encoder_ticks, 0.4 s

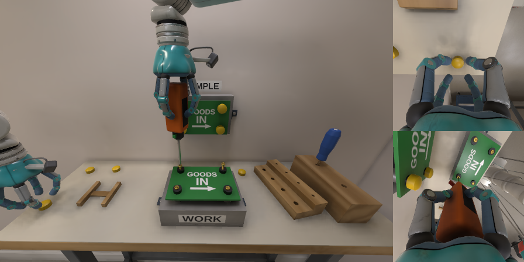R joints 96 14 -77 68 -84 88 94, 461 44 261, -1 0 -100, -93 37 1, 34, tips 0 -22 122, 24 0 122, 0 26 122, -24 0 122. L joints 51 73 -80 96 -100 59 -99, 410 425 38, 1 0 -100, -71 -70 0, 40, tips 0 27 123, 27 0 123, 0 -27 123, -27 0 123. Torso joints 570. Base. Head 0 25. Camera 167 0 348, 91 0 -42, 0 -100 0
3139,2208,1177,2821,1095,3050,3119,34,0,-22,122,24,0,122,0,26,122,-24,0,122,2629,2883,1141,3145,910,2717,921,40,0,27,123,27,0,123,0,-27,123,-27,0,123,570,0,0,2048,2048,2332

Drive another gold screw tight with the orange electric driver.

3130,2206,1169,2822,1089,3043,3120,20,0,16,92,-24,0,76,0,-23,75,23,0,77,2630,2882,1142,3143,911,2718,919,40,0,27,124,26,0,124,0,-26,123,-27,0,123,570,0,0,2048,2047,2332
